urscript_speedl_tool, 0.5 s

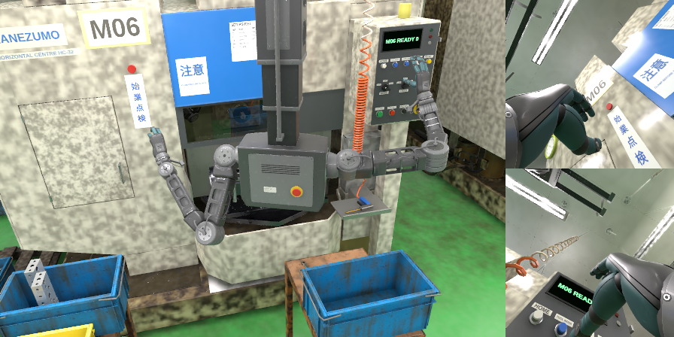R 712 439 1792, -28 -33 90, 8 -94 -32, 96, tips 15 -13 123, 21 104 125, 4 106 126, -13 107 121. L -507 668 1690, -48 0 87, 1 100 1, 41, tips 15 -19 124, 24 -74 125, 6 -74 126, -10 -40 66. Base. Camera 2039, -2 46 89, 100 5 0

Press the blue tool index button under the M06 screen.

halt
